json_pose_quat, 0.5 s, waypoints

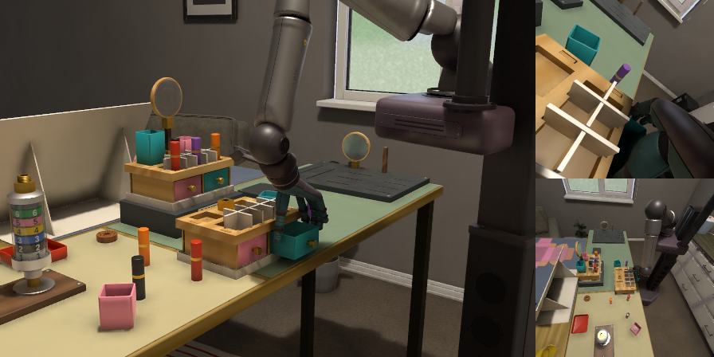R 253 275 47, 1 0 -100, 20 -98 1, 96, tips 15 -13 123, 21 106 124, 4 107 125, -13 107 122, -28 104 102. Base. Camera -599 1088 452, 73 -64 -24, -65 -76 1
{"arm": {"position": [0.253, 0.275, 0.047], "rotation": [0.003, 0.995, 0.100, 0.007], "gripper": 0.096, "thumb": [0.015, -0.013, 0.123], "index": [0.021, 0.106, 0.124], "middle": [0.004, 0.107, 0.125], "ring": [-0.013, 0.107, 0.122], "little": [-0.028, 0.104, 0.102]}, "base": [0.000, 0.000, 0.000]}

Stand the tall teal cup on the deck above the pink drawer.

{"arm": {"position": [0.192, 0.269, 0.045], "rotation": [0.003, 0.995, 0.099, 0.002], "thumb": [0.015, -0.012, 0.123], "index": [0.021, 0.107, 0.124], "little": [-0.028, 0.105, 0.102]}}
